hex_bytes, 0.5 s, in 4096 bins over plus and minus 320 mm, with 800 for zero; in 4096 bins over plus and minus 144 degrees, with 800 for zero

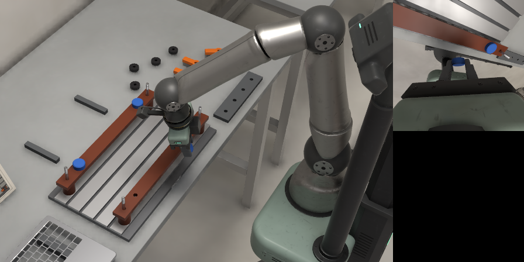R 41 1242 1115, 21 96 17, 8 -19 98, 31. Base. Camera 1349, 4 73 68, 100 -5 0

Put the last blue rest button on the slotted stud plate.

9FE5D671970E7315A6C68800800800
